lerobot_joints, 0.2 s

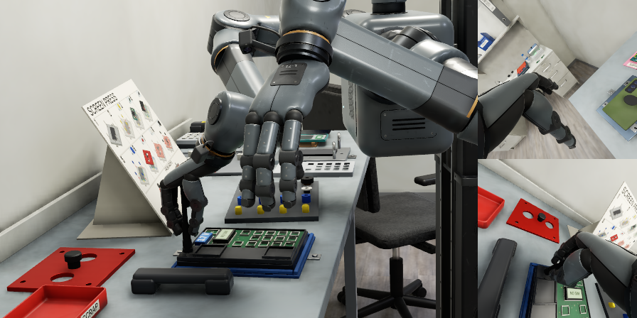R joints 104 -1 -92 87 76 -97 143, 437 210 73, 0 -1 -100, 83 -56 0, 10, tips 17 33 123, 25 61 125, 6 58 124, -14 42 56. L joints -42 61 64 134 53 -105 61, 283 598 248, -2 2 -100, -39 -92 -1, 96, tips 17 13 122, 29 -106 123, 6 -107 125, -18 -107 121. Torso joints 638. Base. Camera 297 1381 460, 4 -97 -23, -100 -2 -6
{"right_j1.pos": 104.1, "right_j2.pos": -1.3, "right_j3.pos": -92.1, "right_j4.pos": 87.0, "right_j5.pos": 76.4, "right_j6.pos": -97.3, "right_j7.pos": 143.0, "right_grip.pos": 10, "right_thumb_x.pos": 16.6, "right_thumb_y.pos": 32.7, "right_thumb_z.pos": 123.2, "right_index_x.pos": 24.7, "right_index_y.pos": 60.5, "right_index_z.pos": 124.8, "right_middle_x.pos": 5.6, "right_middle_y.pos": 57.9, "right_middle_z.pos": 124.3, "right_ring_x.pos": -13.5, "right_ring_y.pos": 42.4, "right_ring_z.pos": 56.2, "left_j1.pos": -42.1, "left_j2.pos": 60.7, "left_j3.pos": 64.2, "left_j4.pos": 133.8, "left_j5.pos": 52.8, "left_j6.pos": -105.1, "left_j7.pos": 61.5, "left_grip.pos": 100, "left_thumb_x.pos": 16.9, "left_thumb_y.pos": 12.6, "left_thumb_z.pos": 122.0, "left_index_x.pos": 29.1, "left_index_y.pos": -106.0, "left_index_z.pos": 123.5, "left_middle_x.pos": 5.6, "left_middle_y.pos": -106.9, "left_middle_z.pos": 124.6, "left_ring_x.pos": -18.0, "left_ring_y.pos": -107.0, "left_ring_z.pos": 121.0, "t1.pos": 638.1, "forward.pos": 0.0, "left.pos": 0.0, "turn_left.pos": 0.0}

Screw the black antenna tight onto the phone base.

{"right_j1.pos": 104.3, "right_j2.pos": 5.3, "right_j3.pos": -94.7, "right_j4.pos": 97.0, "right_j5.pos": 67.8, "right_j6.pos": -88.1, "right_j7.pos": 131.4, "right_grip.pos": 24, "right_thumb_x.pos": 16.6, "right_thumb_y.pos": 27.7, "right_thumb_z.pos": 123.2, "right_index_x.pos": 25.7, "right_index_y.pos": 67.2, "right_index_z.pos": 125.1, "right_middle_x.pos": 5.6, "right_middle_y.pos": 67.1, "right_middle_z.pos": 124.8, "right_ring_x.pos": -13.5, "right_ring_y.pos": 40.4, "right_ring_z.pos": 62.2, "left_j1.pos": -42.1, "left_j2.pos": 60.7, "left_j3.pos": 64.2, "left_j4.pos": 133.8, "left_j5.pos": 52.8, "left_j6.pos": -105.2, "left_j7.pos": 61.5, "left_grip.pos": 100, "left_thumb_x.pos": 16.8, "left_thumb_y.pos": 12.6, "left_thumb_z.pos": 122.0, "left_index_x.pos": 29.1, "left_index_y.pos": -106.0, "left_index_z.pos": 123.5, "left_middle_x.pos": 5.6, "left_middle_y.pos": -106.9, "left_middle_z.pos": 124.6, "left_ring_x.pos": -18.0, "left_ring_y.pos": -107.0, "left_ring_z.pos": 121.0, "t1.pos": 638.1, "forward.pos": 0.0, "left.pos": 0.0, "turn_left.pos": 0.0}
